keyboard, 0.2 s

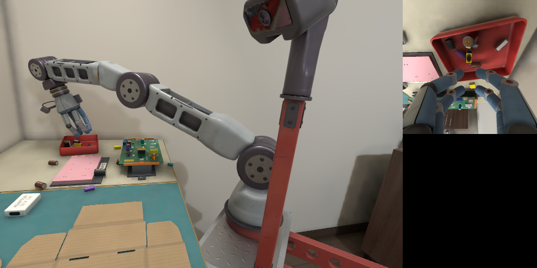R -449 248 822, 39 91 11, -27 0 96, 21, tips 19 -18 146, 18 19 146, -18 17 146, -18 -18 146. Base. Camera 1129, 2 26 96, 100 -8 0

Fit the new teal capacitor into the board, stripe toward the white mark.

> d16 r8 s4 e1 j1 x1
